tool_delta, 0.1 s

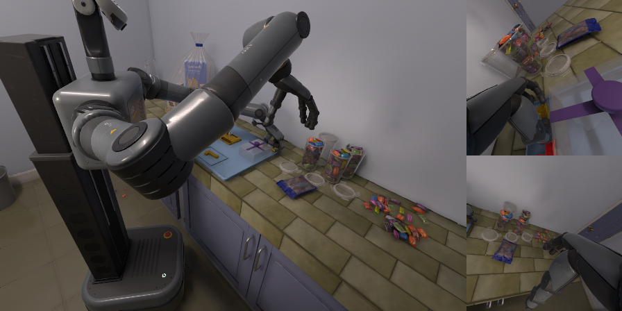R 169 225 547, 1 100 0, 98 -1 18, 96, tips 17 -11 123, 29 104 124, 6 105 125, -18 105 121. L 261 575 983, 0 100 1, -86 -1 50, 16, tips 17 -23 107, 26 -68 109, 6 -44 69, -13 -41 61. Base. Camera 1345, 4 54 84, 100 -8 0

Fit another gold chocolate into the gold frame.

R500500500t500500501i500500500m500499500r500500500 L500500500500500500485t501497499i500506497m500500497r500499498 B500500500
